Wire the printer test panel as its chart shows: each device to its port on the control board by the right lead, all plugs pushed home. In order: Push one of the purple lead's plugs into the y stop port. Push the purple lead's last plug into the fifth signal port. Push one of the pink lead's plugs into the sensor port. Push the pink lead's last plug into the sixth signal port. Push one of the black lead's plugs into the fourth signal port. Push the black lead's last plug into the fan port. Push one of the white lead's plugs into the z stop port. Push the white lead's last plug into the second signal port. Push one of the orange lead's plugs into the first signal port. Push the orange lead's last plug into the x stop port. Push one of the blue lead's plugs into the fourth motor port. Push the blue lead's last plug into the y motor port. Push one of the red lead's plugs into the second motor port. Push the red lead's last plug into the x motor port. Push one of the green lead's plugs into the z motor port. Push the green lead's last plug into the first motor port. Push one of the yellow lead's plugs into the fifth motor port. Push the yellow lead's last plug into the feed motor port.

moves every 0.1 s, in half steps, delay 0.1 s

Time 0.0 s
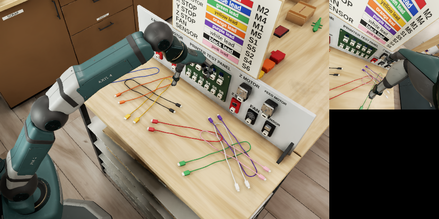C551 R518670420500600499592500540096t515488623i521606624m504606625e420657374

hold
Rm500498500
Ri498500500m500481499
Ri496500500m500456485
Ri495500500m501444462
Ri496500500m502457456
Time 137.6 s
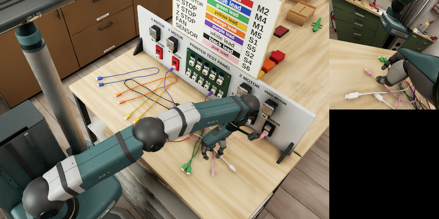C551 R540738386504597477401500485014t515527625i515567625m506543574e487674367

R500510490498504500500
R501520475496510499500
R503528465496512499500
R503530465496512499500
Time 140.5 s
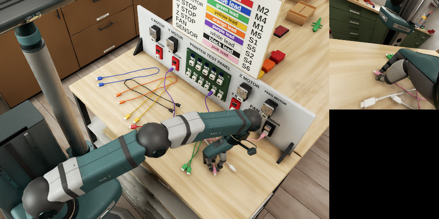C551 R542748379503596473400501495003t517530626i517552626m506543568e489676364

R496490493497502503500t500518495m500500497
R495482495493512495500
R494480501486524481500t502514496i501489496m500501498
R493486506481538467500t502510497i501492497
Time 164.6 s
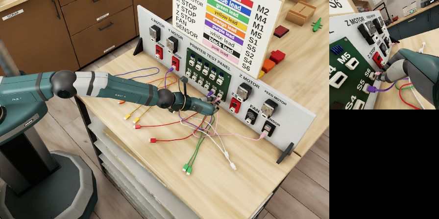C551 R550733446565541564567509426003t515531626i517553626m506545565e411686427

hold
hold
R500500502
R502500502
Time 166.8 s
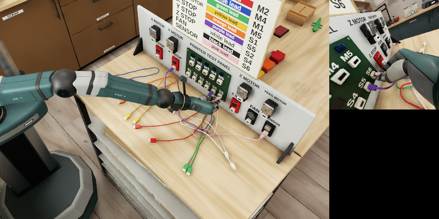C551 R550732447565541564568508427002t514532626i516553626m506544566e411685427

hold
R497500497
R495500495498500498500
R495500497
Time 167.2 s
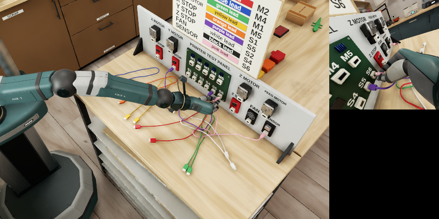C551 R549732447565541564568508427002t514532626i516553626m506544566e411685427

R497498503
R499500504
R501500504500500500500
R501500504
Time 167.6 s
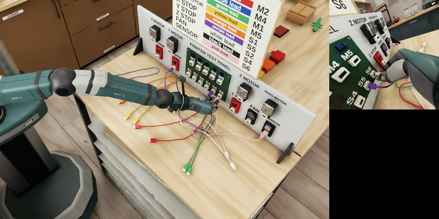C551 R549732447565541564568506427002t514532626i516553626m506544566e411683427

hold
R502500502500500500500
hold
hold
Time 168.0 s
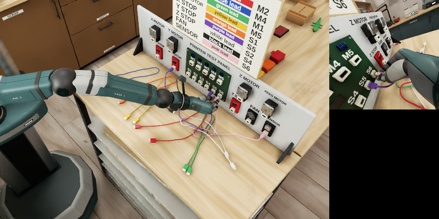C551 R549733448565541564568507427002t514532626i516553626m506544566e411684427

R500498500
hold
hold
hold
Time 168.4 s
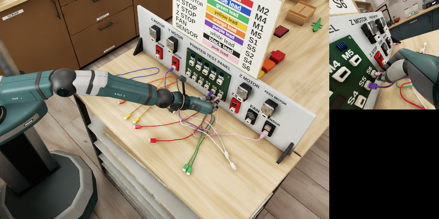C551 R549733448565541564568507427002t514532626i516553626m506544566e411684427

R502500502
hold
Rt502513497i502487496
Rt503514497i503486495m500501499
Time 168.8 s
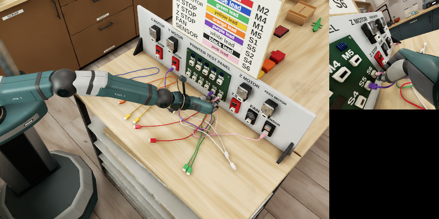C551 R549733448565541564568507427002t514532626i516553626m506544566e411685427

Rt503515496i503484494m500501498
Rt504518495i503484494
Rt505521494m500500498
Rt505522494i501485494
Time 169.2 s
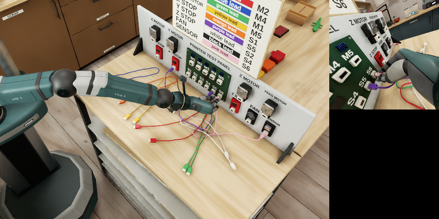C551 R550732448565541564568507427003t513530626i519550625m506545564e411685427

R500500502502500502500t504523493i498484493
R501502504508502507500t506524493i499483493
R501502504510504510500t507520495i502486495m500501499
R501502504508502508500t507518495i501488495
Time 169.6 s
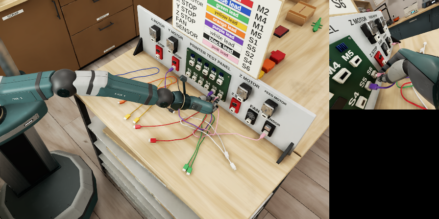C551 R550732448565540565567509427001t509532626i518550625m506545563e411685428

Rt507519495i501486494
R503502505502500502500t507520495i500484494
R503502505502500502500i503481492
R505500505502500502500t508520494i503479491
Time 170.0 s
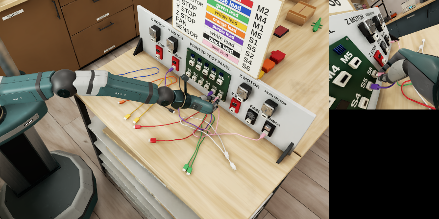C551 R550732448564540565566515426001t509534625i518553626m506545562e411686428

R504502507502500502500
R502502508502500502500t512519495i502480492
R504502507502500502500
R504502507
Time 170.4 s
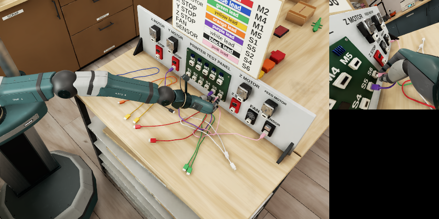C551 R550732448564540566565517426000t506534625i517552626m506545562e411687428

hold
Rt513522494
hold
hold
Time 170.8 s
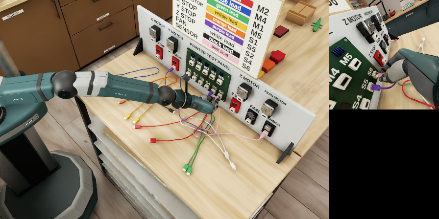C551 R550732448564540566565518426000t505533625i517550625m506545562e411687428

hold
R501502506498498498500t514520495i503484493
R500502502495498497500t514519495i502485494
R500504498495498497500t514518495i503485494
R497502497497498497500t512518496
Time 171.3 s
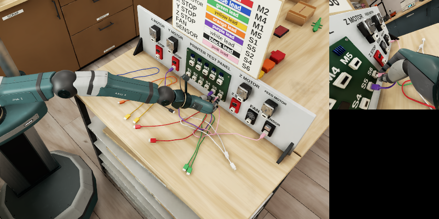C551 R550732448564540565566516426000t507533625i517551626m506545562e411686428

R497500495498500498500t510515496i497484493
R494500493t510513497
R496500493t510512497i495486494
Rt508512497i502489496m500499501
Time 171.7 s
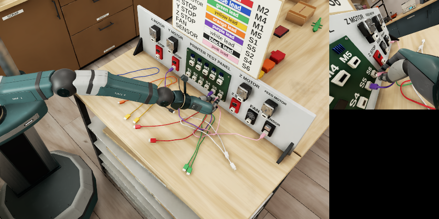C551 R549733448564541565566514426000t509535625i520552626m506545562e411684427

Rt504512497i502490497m500499503
Rt502513497
Rt501512497m500499503
Rt501512497m500500502
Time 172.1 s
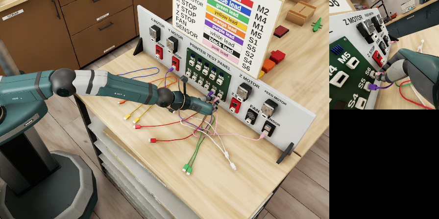C551 R549733447564541565566514426003t513532626i517553626m506544565e411684427

R498500500500500498500
R489498494497498495500
R478496484492498492500
R468494474489498488500t502512497m500500501
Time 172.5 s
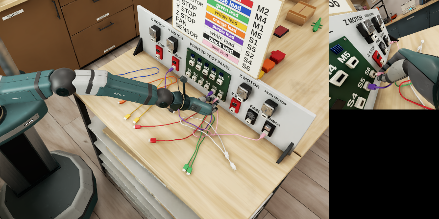C551 R548733447565540565566512426002t512532626i517553626m506544567e411682427

R461494470489500488500
R448494468489500494500i502488496
R435492465488500503500t502513497i502487495
R424492461488500509500m500500499
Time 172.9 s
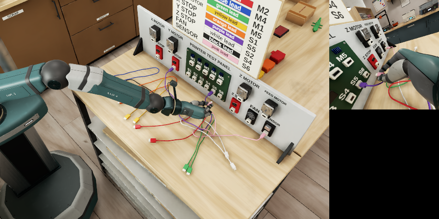C551 R540732440568541562567501426002t510532626i517553626m506544567e407670424

R416496463488502513500t503514497i501486495m500500498
R415506465491500514500t504515497m500500497
R415516465489500515500i502486495m500500497
R417526467488500513500t505516496
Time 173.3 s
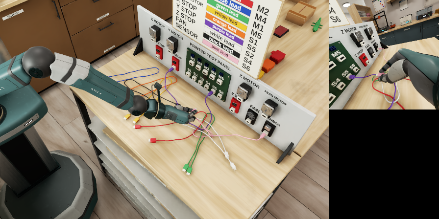C551 R525731433565549558567499425001t508532626i517552626m506544566e400654421

R422532472490500512500m500501498
R438532479492500510500
R455532483494500510500
R474530491t508514497i500489496
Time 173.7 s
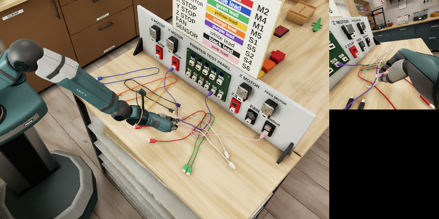C551 R507738425561559553566499425000t507532625i519550625m506545563e394646419

R487530497t508511498i499492497m500499501
R494530499t509511498m500499503
R498530498m500499504
R500528498
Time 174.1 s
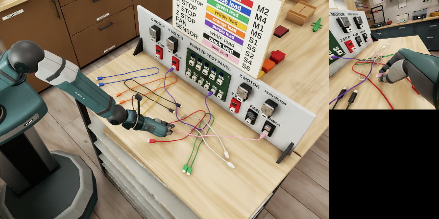C551 R503744423559561552566500425002t507531626i517551625m506545564e395647418

R500526498
R498518500t504513497m500500501
hold
Rt498514496i502489496
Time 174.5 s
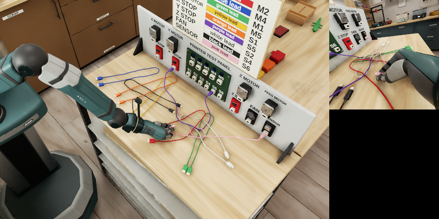C551 R503748423560561552566500425003t515531626i516552626m506544567e397650418

Rt498514496i502487495m500500499
R502510498498500502500t497515496
R503512497492496510500t498515496m500500498
R505516497485492518500t498515496i502488496
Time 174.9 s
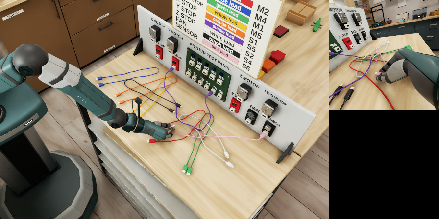C551 R503748423560561553566500425002t515531626i517552626m506544567e397650418

R506514499478486523500t498515496i502489496
R506514499475482526500i502490497
R506512499471478527500t496514497m500500501
R505512497471474527500
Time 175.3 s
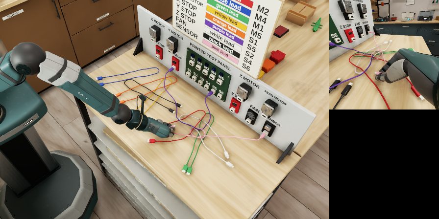C551 R504748424546575548573500431003t518531626i517552626m506544565e396648418

R505512497471472525500m500500502
R503512497470470523500i501490497
R502512500472468520500
R502514498473468516500
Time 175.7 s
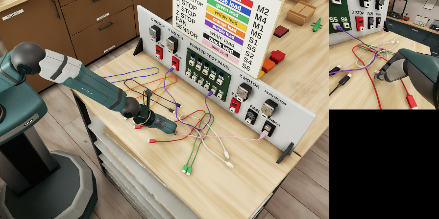C551 R505748424524589538584500446003t522531627i517552626m506544567e396649419

R501514496476472513500
R499516496482478510500t494509498i501492498
R499516496489486506500t497503499i500497499
Rt499498500i500501500
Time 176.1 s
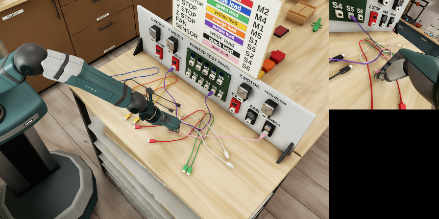C551 R505748424511596527592500462002t523532627i517553626m506544567e398651419

R497516495t498496500i500503500
R495516497t498494500i500507501
Rt493492499i498517500m500500503
Rt490494498i497519499m500499505
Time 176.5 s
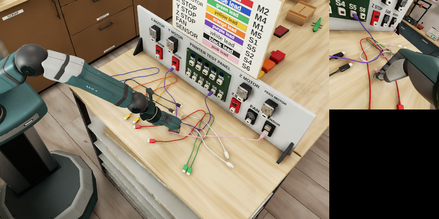C551 R505748423509597524594500465003t525530626i517553626m506544567e398651419

R498516498t490498498i497520498m500500505
Rt492502499i497516498m500500502
Rt493505500i499506500m500500503
Rt495506499i501497500m500500501
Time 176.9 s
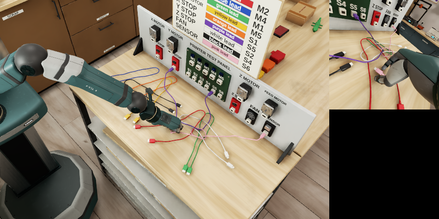C551 R504748424509597524594500466015t520526624i515567624m506544572e398651419

Ri501493501m500500499
Rt496505499m500500497
Ri500496500m500500497
Rm500500497
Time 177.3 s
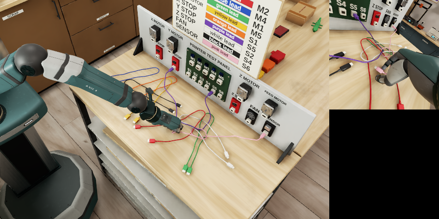C551 R505748423508597524594501465011t518529624i516567625m506544572e398651419

Ri500498500
hold
hold
hold
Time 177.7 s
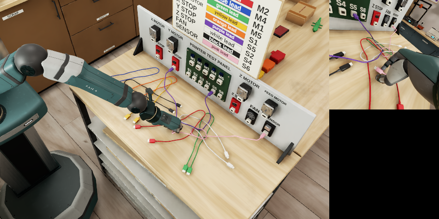C551 R505748423509597524594500466010t518530624i516566625m506544569e398651419

hold
hold
hold
hold
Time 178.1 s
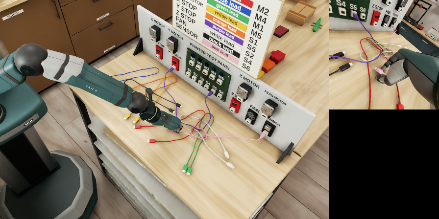C551 R505748423509597524594500466010t518530624i516565625m506544569e398651419

R500510502500500500500
R503508503
R503506503
Ri500499500m500500499
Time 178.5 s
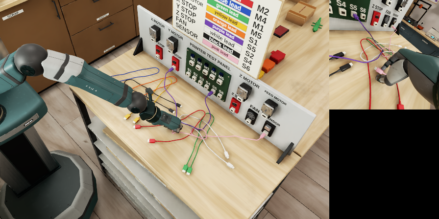C551 R505748424509597524594500466010t517530624i516565625m506544569e398651419

hold
Rt499503500
Ri500499500
hold
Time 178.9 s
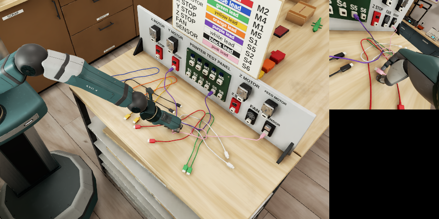C551 R505748424508597524594500466010t516530624i516564625m507544568e398651419

Rt499504499i500499500
Ri500498500
hold
hold
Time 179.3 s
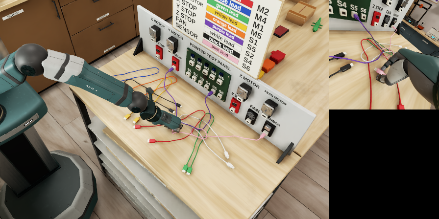C551 R505748424508597524594500466008t516531624i516564625m507543568e398651419

R500510500
R500514500
R500518500
R500522500
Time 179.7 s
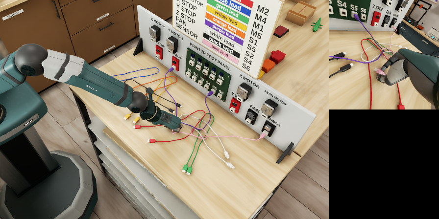C551 R505748424509597524594500466007t516532624i516563625m507543568e398651419

hold
hold
R502512500m500500501
R500500498t499500500i499500500m500500502
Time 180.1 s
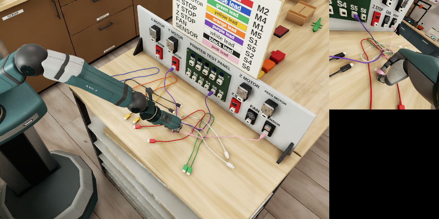C551 R505748424509597524594500466007t516532624i516563625m507543568e398651419

R499484494t499498501i499502501m500500505
R496470491t499497501m500500505
R494464489m500500505
R494470489500502500500m500500502
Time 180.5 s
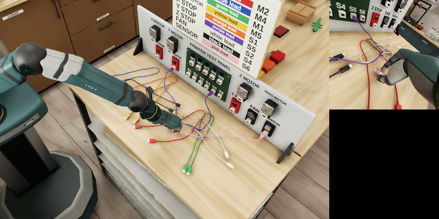C551 R505745423508597524594500465009t515530624i515565626m507543572e396649419

R498484492
hold
R500498500
hold
